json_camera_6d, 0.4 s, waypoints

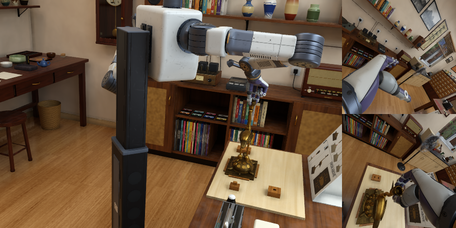R 363 -55 1545, -6 94 34, 64 -22 74, 24, tips 15 26 124, 24 65 125, 7 66 125, -10 43 56, -22 42 51. L -25 -428 1923, 96 25 -11, -20 36 -91, 96, tips 15 12 123, 21 -106 124, 4 -106 125, -13 -107 122, -28 -104 102. Base. Camera 782, 6 -94 -34
{"right": {"position": [0.363, -0.055, 1.545], "rotation": [-0.770, -0.261, 0.582, 0.635, -0.222, 0.740], "gripper": 0.024, "thumb": [0.015, 0.026, 0.124], "index": [0.024, 0.065, 0.125], "middle": [0.007, 0.066, 0.125], "ring": [-0.010, 0.043, 0.056], "little": [-0.022, 0.042, 0.051]}, "left": {"position": [-0.025, -0.428, 1.923], "rotation": [0.189, -0.900, -0.394, -0.203, 0.357, -0.912], "gripper": 0.096, "thumb": [0.015, 0.012, 0.123], "index": [0.021, -0.106, 0.124], "middle": [0.004, -0.106, 0.125], "ring": [-0.013, -0.107, 0.122], "little": [-0.028, -0.104, 0.102]}, "base": [0.000, 0.000, 0.000]}

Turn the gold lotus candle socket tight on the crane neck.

{"right": {"position": [0.362, -0.056, 1.545], "rotation": [-0.008, -0.342, 0.940, 0.998, 0.058, 0.029], "gripper": 0.009, "thumb": [0.017, 0.040, 0.121], "index": [0.022, 0.058, 0.123], "middle": [0.007, 0.059, 0.123], "ring": [-0.010, 0.043, 0.056], "little": [-0.021, 0.042, 0.051]}, "left": {"position": [-0.025, -0.428, 1.923], "rotation": [0.189, -0.899, -0.394, -0.203, 0.357, -0.912], "gripper": 0.096, "thumb": [0.015, 0.012, 0.123], "index": [0.021, -0.106, 0.124], "middle": [0.004, -0.106, 0.125], "ring": [-0.013, -0.107, 0.122], "little": [-0.028, -0.104, 0.102]}, "base": [0.000, 0.000, 0.000]}
